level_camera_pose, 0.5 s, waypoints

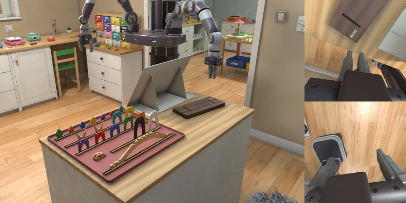R -511 454 2111, 1 100 0, -87 1 50, 94. L 354 493 1551, 0 100 0, -87 0 50, 14. Base. Camera 650, 0 39 92, 100 0 0
R372614778501600500413501550094 L589623638500600500413500550014 B500500500

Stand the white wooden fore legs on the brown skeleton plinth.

R374613778500600500413500550094 L590624638500600500413500550014 B519491487
